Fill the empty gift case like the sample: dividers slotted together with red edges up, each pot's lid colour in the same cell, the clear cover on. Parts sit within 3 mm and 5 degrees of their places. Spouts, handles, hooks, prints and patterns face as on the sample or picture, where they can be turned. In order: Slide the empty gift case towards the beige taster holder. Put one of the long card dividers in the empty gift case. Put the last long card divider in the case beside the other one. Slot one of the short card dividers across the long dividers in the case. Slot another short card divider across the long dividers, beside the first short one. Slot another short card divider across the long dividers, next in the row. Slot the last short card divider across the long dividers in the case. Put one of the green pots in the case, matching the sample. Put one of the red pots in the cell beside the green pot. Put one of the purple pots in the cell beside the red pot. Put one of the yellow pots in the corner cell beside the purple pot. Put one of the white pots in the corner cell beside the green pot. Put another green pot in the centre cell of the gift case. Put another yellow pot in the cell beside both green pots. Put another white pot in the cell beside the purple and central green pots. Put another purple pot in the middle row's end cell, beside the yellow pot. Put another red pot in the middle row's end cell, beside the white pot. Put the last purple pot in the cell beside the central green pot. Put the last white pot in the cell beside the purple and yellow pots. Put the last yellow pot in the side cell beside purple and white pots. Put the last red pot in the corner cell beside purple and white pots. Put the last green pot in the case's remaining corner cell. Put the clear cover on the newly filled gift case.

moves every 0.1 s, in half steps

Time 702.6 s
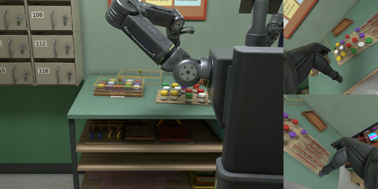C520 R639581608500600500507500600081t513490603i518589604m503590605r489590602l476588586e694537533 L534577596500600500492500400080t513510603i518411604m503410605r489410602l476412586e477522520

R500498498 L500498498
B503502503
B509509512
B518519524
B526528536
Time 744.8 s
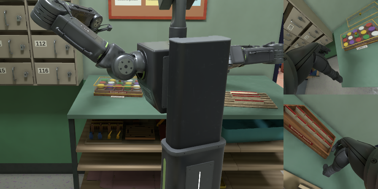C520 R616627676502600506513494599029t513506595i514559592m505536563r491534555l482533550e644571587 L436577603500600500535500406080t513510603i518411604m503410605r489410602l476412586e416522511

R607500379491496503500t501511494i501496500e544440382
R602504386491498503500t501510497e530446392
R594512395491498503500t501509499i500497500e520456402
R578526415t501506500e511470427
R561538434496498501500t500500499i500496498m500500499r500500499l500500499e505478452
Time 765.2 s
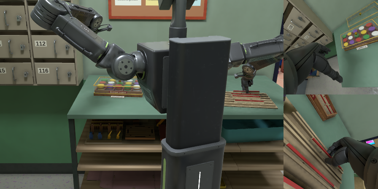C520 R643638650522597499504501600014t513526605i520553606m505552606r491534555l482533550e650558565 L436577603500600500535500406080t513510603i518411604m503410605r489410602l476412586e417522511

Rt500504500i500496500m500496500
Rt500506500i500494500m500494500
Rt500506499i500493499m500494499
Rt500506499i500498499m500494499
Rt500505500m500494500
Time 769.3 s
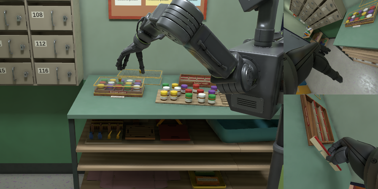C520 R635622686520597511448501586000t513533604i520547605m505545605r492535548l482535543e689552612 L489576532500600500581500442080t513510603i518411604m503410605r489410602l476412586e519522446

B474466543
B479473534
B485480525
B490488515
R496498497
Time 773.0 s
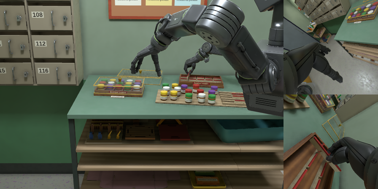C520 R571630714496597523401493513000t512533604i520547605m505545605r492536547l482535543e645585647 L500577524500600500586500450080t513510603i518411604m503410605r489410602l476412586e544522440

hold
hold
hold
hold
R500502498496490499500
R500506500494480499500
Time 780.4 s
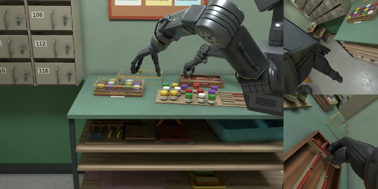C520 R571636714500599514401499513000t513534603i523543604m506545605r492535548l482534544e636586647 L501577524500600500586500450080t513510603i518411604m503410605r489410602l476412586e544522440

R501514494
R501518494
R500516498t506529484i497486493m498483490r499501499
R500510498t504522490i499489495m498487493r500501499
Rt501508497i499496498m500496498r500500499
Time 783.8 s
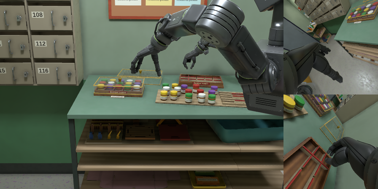C520 R570620714500599517401498512013t513527604i519552605m505553605r492534555l482533550e640580648 L500576524500600500586500450080t513510603i518411604m503410605r489410602l476412586e544522440

R501462496e498462502 L502464498e500466502
R502446498e496452501 L502448498e500452502
R502436498e496444501 L503436496e500446502
R500436498e496444501 L501438496e500444502
R501442496e496446499 L501444496e500446502
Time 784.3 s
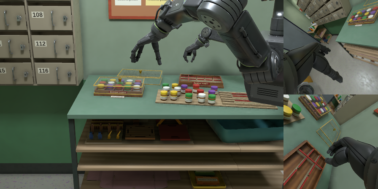C520 R571609714500598517401498512013t513527604i519552605m505553605r492534555l482533550e640570648 L501565524500600500587500450080t513510603i518411604m503410605r489410602l476412586e544512440

R501450496e496450499 L500452498e497448504
R501462496e496454499 L500462498e495452503
hold
R500490498
hold
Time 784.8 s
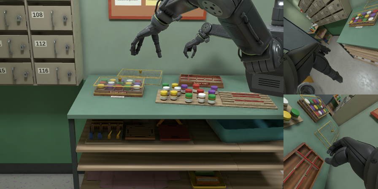C520 R570603714500599517401498512013t513527604i519552605m505553605r492534555l482533550e640562648 L500559524500600500586500450080t513510603i518411604m503410605r489410602l476412586e544504440

hold
hold
hold
R505496497502500498500
R511494494505494497500
R523492488510484492500
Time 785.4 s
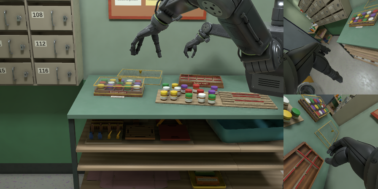C520 R571603714501598519401499510013t513527604i519552605m505553605r492534555l482533550e641562648 L500559524500600500586500450080t513510603i518411604m503410605r489410602l476412586e544504440

R537490476516470489500
R553492463522456482500e564482497
R573498446525444476500e585472493
R589510425523432472500e600464486
R608526398518424469500e614464474
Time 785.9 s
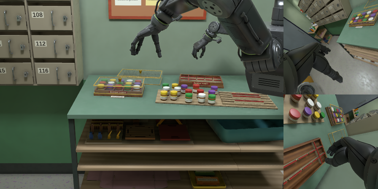C520 R585602704506593537405516474013t513527604i519552605m505553605r492534555l482533550e656558647 L501559524500600500586500450080t513510603i518411604m503410605r489410602l476412586e544504440

R623540370510416467500
R636552342501412470500
R641558314490410474500e623456437 Le500498502
R641556292481412480500e617458426
R634550274472418489500e611466416
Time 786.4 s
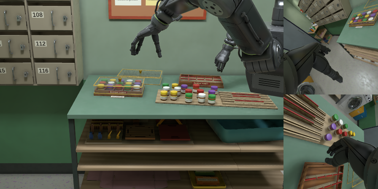C520 R614614668498592538444531423013t513527604i519552605m505553605r492534555l482533550e684548636 L501559524500600500586500450080t513510603i518411604m503410605r489410602l476412586e544504440

R619536268466426496500e599468412
R600518270462436505500e581470413
R577504286461446511500e568472419
R556494315465456514500e554478428
R539486353471466513500e537486444
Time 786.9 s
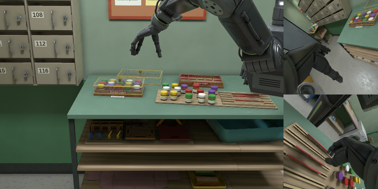C520 R632617623482598512481508402013t513527604i519552605m505553605r492534555l482533550e702541617 L501559524500600500586500450080t513510603i518411604m503410605r489410602l476412586e544503441

R525486397478478510500
R513490441486488508500
R505496474
hold
hold
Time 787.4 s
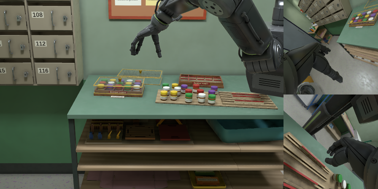C520 R635615612477597503489500401013t513527604i519552605m505553605r492534555l482533550e706540612 L500559524500600500586500450080t513510603i518411604m503410605r489410602l476412586e544504440

hold
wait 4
R500502498
hold
hold
hold
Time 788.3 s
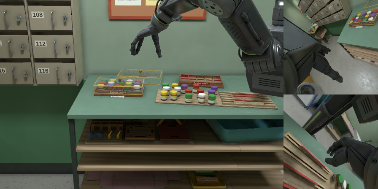C520 R634616612477597503489500401013t513527604i519552605m505553605r492534555l482533550e706540612 L500559524500600500586500450080t513510603i518411604m503410605r489410602l476412586e544504440

R502508500t500499500
R502520500
R502542500
R500560500500500498500
R500568498
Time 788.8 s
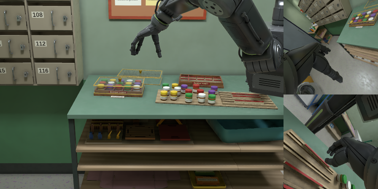C520 R635624613478597502489500401014t513526604i519552605m505553605r492534555l482533550e704541615 L501559524500600500586500450080t513510603i518411604m503410605r489410602l476412586e544504440

R500564498
R500546498
R502528498
hold
hold
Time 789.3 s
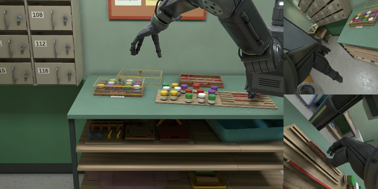C520 R635632613478598503489500401014t513526604i519552605m505553605r492534555l482533550e700543621 L500559524500600500586500450080t513510603i518411604m503410605r489410602l476412586e544504440

hold
R499506496500502502500
R495514493500504502500
R495526493500504502500
R499532494
R501530496
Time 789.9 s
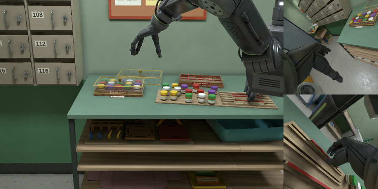C520 R634636612477597503487500401014t513526604i519552605m505553605r492534555l482533550e698545623 L500559524500600500586500450080t513510603i518411604m503410605r489410602l476412586e544504440

R501520496
hold
hold
hold
Rt500502500i501499500m500497499
Rt500504500i501496500m500495499
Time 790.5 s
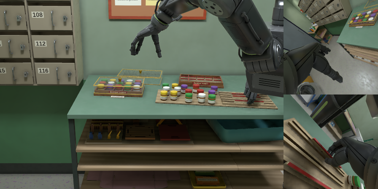C520 R634638611477597503487500401014t513526604i520552605m505552605r492534555l482533550e697545624 L500559524500600500586500450080t513510603i518411604m503410605r489410602l476412586e544504440

Rm500495500
Rt500504500i500496500m500496500
Rt500504500m500496500
Ri499501500m500495500
R502500500t500504500m501500500
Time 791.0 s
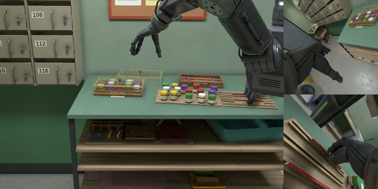C520 R634638611477597503487500401003t513532604i520549605m505546606r492534555l482533550e697545624 L500559524500600500586500450080t513510603i518411604m503410605r489410602l476412586e544504440

Rt500504500m500501500
Rt500503499i500498499m500497498
Rt501505498i500495499m499493498r500500499l500500499
Rt501509496i499493498m499491496r500500497l500500498
Rl501500498
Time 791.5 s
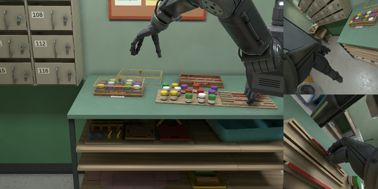C520 R634638611477597503487500401001t513533604i520548605m505546606r492534554l482533549e697545624 L500559524500600500586500450080t513510603i518411604m503410605r489410602l476412586e544504440

Rt501510496i499494498l501500498
Rr500500498l501501498
Rr500500498l500500498
Rr500500498l500500498
hold
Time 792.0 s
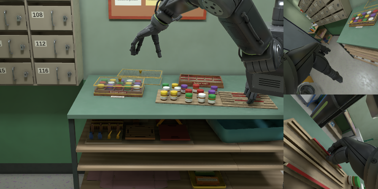C520 R634638611477597503487500401000t513534604i520548605m505546605r492534550l482533545e697545624 L500559524500600500586500450080t513510603i518411604m503410605r489410602l476412586e544504440

Rr500500498l500500498
R500498500
R500486500
R500470498r499501499l500501499
R502448498
R500434500500502500500e529486461
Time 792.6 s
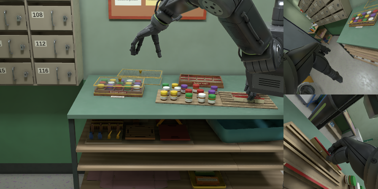C520 R634633612477597503487500401000t513534604i520546605m505545605r491534548l482534544e699544622 L500559524500600500586500450080t513510603i518411604m503410605r489410602l476412586e544504440

R493432515500508500500
R483442536500518500500r500501499l500501499
R471458562500528500500
R458474586498538502500
R446488608498548502500
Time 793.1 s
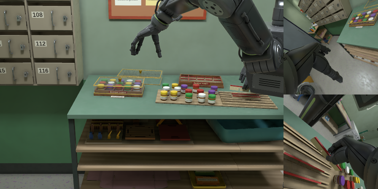C520 R628622623478597506469499405000t513534604i520546605m505545605r491535547l482535543e702543618 L500559524500600500586500450080t513510603i518411604m503410605r489410602l476412586e544504440

R437494625498556502500
R433498634500562502500
R430498638500564502500
R430500638500564502500
R430500638500564502500
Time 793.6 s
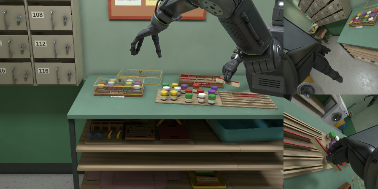C520 R613622653482598513430497428000t513534604i520546605m505545605r491535547l482535543e693548629 L500559524500600500586500450080t513510603i518411604m503410605r489410602l476412586e544504440

R430498638502564502500
R430498638502564502500
R430498638502564502500
R430500638502564502500
R430498638502564502500
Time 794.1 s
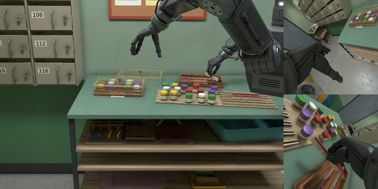C520 R598622683489598519405496468000t513534604i520546605m505545605r491535547l482535543e678553639 L500559524500600500586500450080t513510603i518411604m503410605r489410602l476412586e544504440

R430500638504564503500
R434502630503560505500
R440510619504556503500e398522534
R452526595504544503500
R465538571504534501500
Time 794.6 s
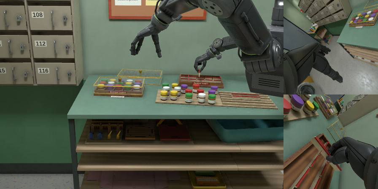C520 R585625709495598522400494507000t513534604i520546605m505545605r491535547l482535543e658558647 L500559524500600500586500450080t513510603i518411604m503410605r489410602l476412586e544504440

R481538539
R493528517
R499514504
R502506498502502500500
hold
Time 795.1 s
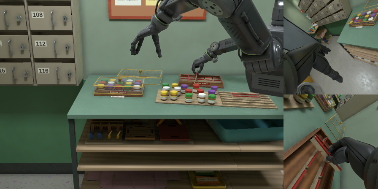C520 R583630713497597523401493514000t513534604i520546605m505545605r491535547l482535543e651561648 L501559524500600500586500450080t513510603i518411604m503410605r489410602l476412586e544504440

hold
hold
R501504496501490496500
R501510494501484496500
R501514494501484496500
R501514496
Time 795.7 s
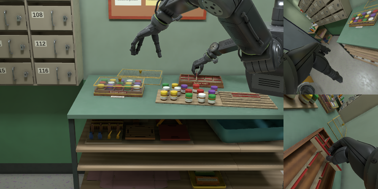C520 R583632712497597523400495507000t513534604i520546605m505545605r491535547l482535543e649563648 L500559524500600500586500450080t513510603i518411604m503410605r489410602l476412586e544504440

R500512498
R500512498
R501508496
R501504496
hold
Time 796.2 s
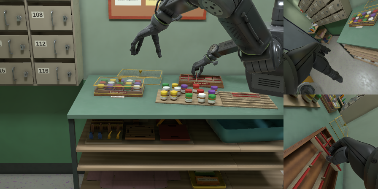C520 R583634712497597523400495506000t513534604i520546605m505545605r491535547l482535543e648564648 L500559524500600500586500450080t513510603i518411604m503410605r489410602l476412586e544504440

hold
hold
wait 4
R503498496502500500500t501517493i498492497m499490495r500501500l500500501
R503500496502498500500t503527485i497487494m499485491
R503504496t503529484i497486494m499484491
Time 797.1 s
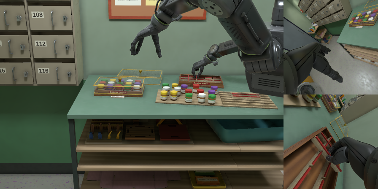C520 R583635712497597524400495505000t513535603i518546605m504544605r492536547l481535543e649564648 L500559524500600500586500450080t513510603i518411604m503410605r489410602l476412586e544504440

R500506498i498486493
R500510498i499485493l500500499
R500512498r500500499
R500516498
R501520496
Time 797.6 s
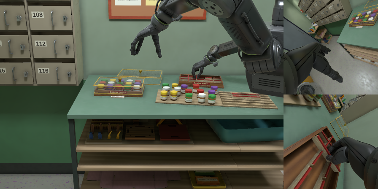C520 R583636712496597524400495505000t513535603i521546605m506544605r492536547l481535543e648565647 L501559523500600500586500450080t513510603i518411604m503410605r489410602l476412586e544504440

R503522496
R501520496t502522489i497490495m499489493
Rt501508497i499496499m499496498
Rt501499500i500501500m501500500
R502514498t502499500m503501500
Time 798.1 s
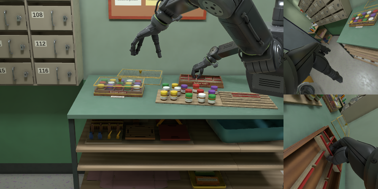C520 R583638712497597524400495505001t512533604i521547605m504545605r492536547l481535543e647567647 L500559523500600500586500450080t513510603i518411604m503410605r489410602l476412586e544504440

Rt501498500i500502500m501502500
Rt500498500i500502500m501503500
Rt500496500i500505500m501506500r500499501l500500501
Rt500496500
Ri499503500m500504500r500499505l501498504
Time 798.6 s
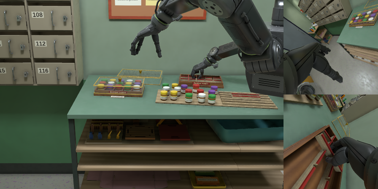C520 R583639712497597524400495505010t513529604i521552605m506551605r492535548l481535543e647567647 L501559524500600500586500450080t513510603i518411604m503410605r489410602l476412586e544504440

Rt500498500i499500500r500499504l501497504
Rt500498501l501499505
Ri500500501r500499504l500500503
Rr500500504l500501502
hold
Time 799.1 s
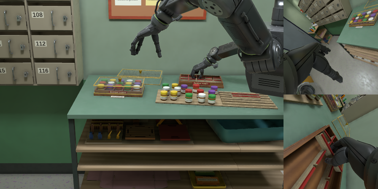C520 R583639712497597524400495505014t513526605i520552606m506552605r492534554l482533549e647567647 L500559524500600500586500450080t513510603i518411604m503410605r489410602l476412586e544504440

R500498498l501500501
Rr500500501
hold
R500494498494504501500
R502488500487508504500
R502482502481512505500
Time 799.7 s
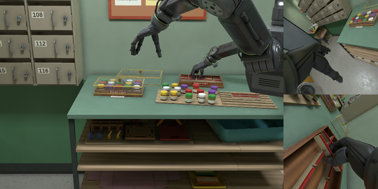C520 R583638712496598519400495508014t513526605i520552606m506552605r492534556l482533550e646567647 L500559524500600500586500450080t513510603i518411604m503410605r489410602l476412586e544504440

R502480502479512506500
R500484502481510505500
R500488500487508504500
hold
R500494498498502502500
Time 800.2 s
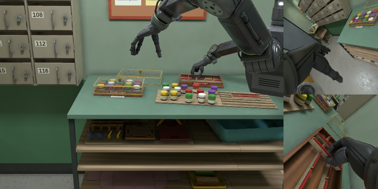C520 R583636713494599509401493515014t513526605i520552606m506552605r492534556l482533550e643567647 L500559524500600500586500450080t513510603i518411604m503410605r489410602l476412586e544504440

hold
Rt500504500i500496500m500497500
Rt500506500i500494500m500495500
Ri500493500m500495500
Rt500506500i500493500m500495500
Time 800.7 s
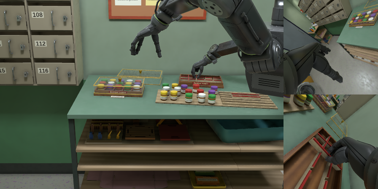C520 R583635713494599509401493515003t513531605i520547606m506548605r492534556l482533550e643567647 L500559524500600500586500450080t513510603i518411604m503410605r489410602l476412586e544504440

Rt500505500i500494499m500495500
Rt500503500i499498499m500495500
Rt500505498i498495498m500499499
Rt501510496i498494498m499498498r500500498l500500499
Rt501514494i498492497m499496497l500500498
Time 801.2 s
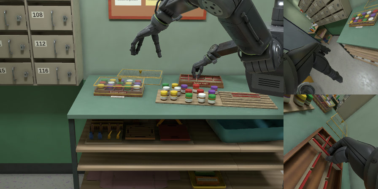C520 R583635713494599509401493515000t513533605i520545606m505545605r492534555l482533549e643567647 L500559524500600500586500450080t513510603i518411604m503410605r489410602l476412586e544504440

Rr500500497
Ri498491497m500494497l500500498
Rr500500498l501500498
Rr500500498
hold
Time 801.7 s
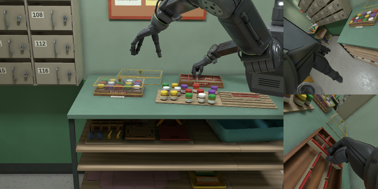C520 R583635713494599509401493515000t513533604i521544606m506545605r492534552l483533546e643567647 L500559524500600500586500450080t513510603i518411604m503410605r489410602l476412586e544504440

Rt502517494i497491497m499493497r500500498l500500498
R503498496504498501500t503526488i496486494m498489494r500500498
R503496496508496501500t505533481i495483491m498486491r500500498
R503498496512496502500i494482491m499485491r500501498l500501499
R501502496512498500500t505533481l500501499
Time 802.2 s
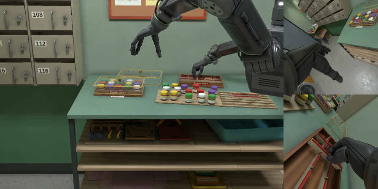C520 R583635713493599513401491513000t513534604i521544606m505545605r492534549l482534544e645567647 L500559524500600500586500450080t513510603i518411604m503410605r489410602l476412586e544504440

R501508494513500498500
R499510494513500498500r499501499l500501499
R501514494
R501514496
R501516496
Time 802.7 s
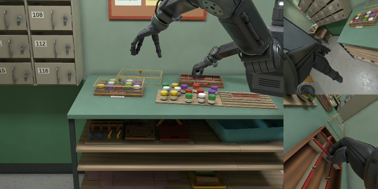C520 R583638712494598520401491512000t512534604i521544606m505545605r491535548l482535543e648567647 L500559524500600500586500450080t513510603i518411604m503410605r489410602l476412586e544504440

R500512498t504525488i495486494m499488494r500501499
Rt501509497i498495498m500496498
Rt500499500i499501500m500501500r500499500
Ri499502500m500501500r500499501
R500502498t500499500i500502500m500502500
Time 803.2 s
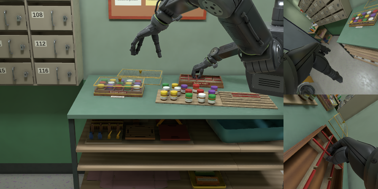C520 R583639712494598520401491512002t512532605i521546606m505546605r491535548l482535543e647568647 L500559524500600500586500450080t513510603i518411604m503410605r489410602l476412586e544504440

Rt500498500i500502500m500502500
Rt500495500i500506500m500506500r500500501l500500501
Rt500493500i499507500r500499503l500500502
Rt500496500i499505500l500499503
Ri499502499m500501500l501498505
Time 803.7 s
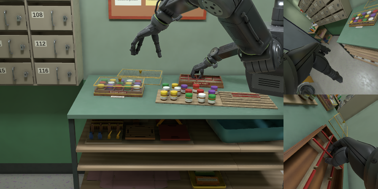C520 R583639712494598519401491512014t512526605i521552606m505552605r491534551l482534546e647568647 L500559524500600500586500450080t513510603i518411604m503410605r489410602l476412586e544504440

Rr500501503
Rr500501503l500499503
hold
Rr500500502l500500501
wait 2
R503484496r500499501
